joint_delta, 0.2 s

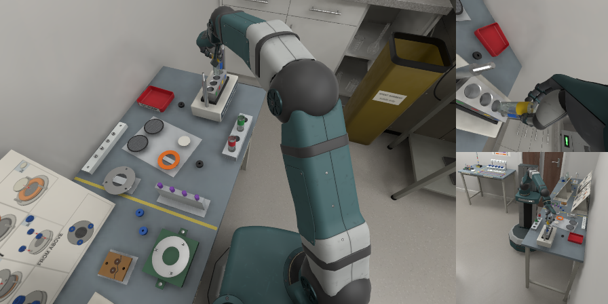R joints -34 41 65 27 -45, 685 412 994, 49 -18 -85, 36 93 1, 20, tips 14 28 124, 24 63 125, 6 62 125. Torso joints 525. Base. Camera 7 190 1462, 51 13 -85, 25 -97 0

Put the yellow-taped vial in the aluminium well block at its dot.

R501507508485521486t501511497i499494498m500495497 B500500500
